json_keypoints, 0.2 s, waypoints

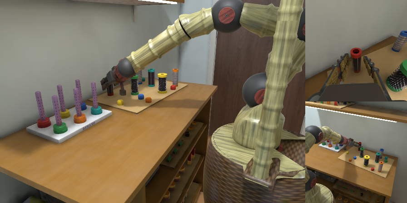R 742 42 67, 81 -35 -47, -39 -92 1, 52. Camera -102 790 390, 57 -74 -36, -80 -60 -1
{"arm": {"points": [645.2, 83.6, 123.8, 756.5, 74.6, 67.2, 728.4, 8.7, 67.6]}}

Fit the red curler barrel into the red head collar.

{"arm": {"points": [645.4, 83.5, 120.7, 750.3, 59.7, 64.2, 735.2, 24.1, 64.4]}}
